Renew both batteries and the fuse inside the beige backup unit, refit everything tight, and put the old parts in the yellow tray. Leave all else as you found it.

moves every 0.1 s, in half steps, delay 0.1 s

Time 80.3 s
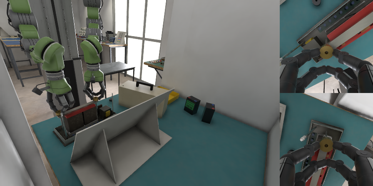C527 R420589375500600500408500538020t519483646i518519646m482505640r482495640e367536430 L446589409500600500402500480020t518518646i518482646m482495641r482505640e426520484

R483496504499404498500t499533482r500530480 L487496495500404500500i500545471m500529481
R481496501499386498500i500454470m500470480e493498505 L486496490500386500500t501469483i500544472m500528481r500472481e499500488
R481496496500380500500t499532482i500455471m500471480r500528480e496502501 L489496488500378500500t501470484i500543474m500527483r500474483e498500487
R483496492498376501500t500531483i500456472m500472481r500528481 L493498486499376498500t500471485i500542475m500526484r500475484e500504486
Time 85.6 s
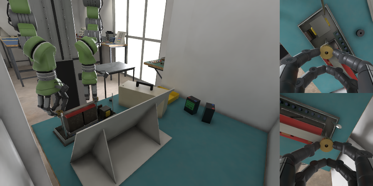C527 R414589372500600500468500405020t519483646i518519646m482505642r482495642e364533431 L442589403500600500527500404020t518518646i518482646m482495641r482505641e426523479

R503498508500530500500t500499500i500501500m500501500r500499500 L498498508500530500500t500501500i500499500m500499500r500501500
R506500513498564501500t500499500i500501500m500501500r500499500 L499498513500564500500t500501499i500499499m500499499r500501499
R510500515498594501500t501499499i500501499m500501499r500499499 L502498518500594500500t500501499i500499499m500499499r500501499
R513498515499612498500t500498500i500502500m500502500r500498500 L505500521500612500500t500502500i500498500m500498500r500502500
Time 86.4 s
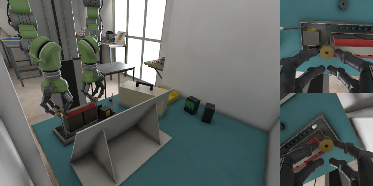C527 R417589375500600500401500483032t519477646i518525646m482515644r482485644e365536431 L444588408500600500429500430031t519524646i518477646m482490642r482509642e426522483

R512500499500580500500 L512500507500580500500t500499500m500489503r500511503
R506498501500540500500m500503501r500497501 L505498504500540500500m500490503r500510503
R501498502 L499498503r500507502
Li500499500
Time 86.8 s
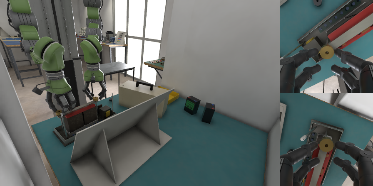C527 R420589375500600500408500538032t519476646i518524646m482522646r482477646e367537430 L446589409500600500402500480030t519523646i518477646m482480645r482519645e426520484

Lm500498501
Rt499504500i500496500m500496500r500505500 Lt500496501i500504501m500503501r500496501
Li500504500
Rt500504500m500496500 Lt500496500i500505500m500505500r500495500
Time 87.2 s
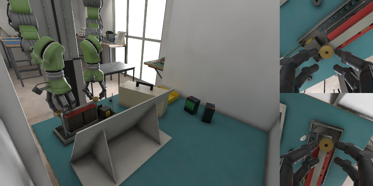C527 R420589375500600500408500538030t519477646i518524646m482523646r482477647e367537430 L446588409500600500402500480030t519522646i518477646m482477646r482523646e426520484

Rt500504500i500496500m500496500r500505500 Lt500499500i500506500m500505500r500495500
Rt501500500i500499500m500499500r500501500 Lt500491497i500511496m500511496r500489496
Rt500514495i500480492m500481492r500520492 Lt500477490i500531485m500529486r500470485
Rt500527486i500461479m500463479r500536478 Lt500465480i500545470m500541472r500458471
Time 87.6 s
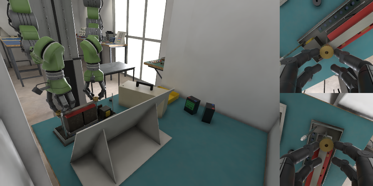C527 R420589375500600500408500538025t519480647i518521647m482518646r482483646e367537430 L446588409500600500402500480024t519520647i518481647m482484646r482515646e426520484

Rt500536478i500451466m500456467r500544466 Lm500532478r500468477
R495498503498478501500t500534479i500453468m500467476r500533475 L496498501500478500500t500468483i500542474m500528482r500472482
R489498505498438501500t500534480r500533477 L492498498500438500500t500470485i500540476m500525484r500475484
R482496502500404500500i500454470m500468478r500532478 L487498495497404499500t500471486i500539478m500524485r500476485
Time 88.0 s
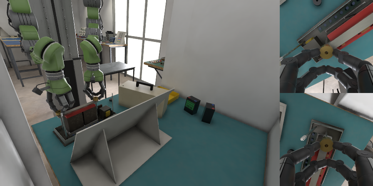C527 R420589375500600500406500533020t519483645i518519645m482505640r482496640e367537430 L446589409500600501403500474020t519518646i518482646m482495641r482504641e426520484

R480496499502386499500t500533481 L486498490497386499500t500472487i500538479m500523486r500477486
R481498496500380500500 L489498488500378500500t500473487i500537480m500522487
R483498492500378500500t500532482i500455471m500469478r500530478 L491498484500376500500i500536481m500521488r500479488
R485496489500382500500t499531483i500456473m500470480r500529479 L494498485500380500500t500474488i500534482m500520489r500480488
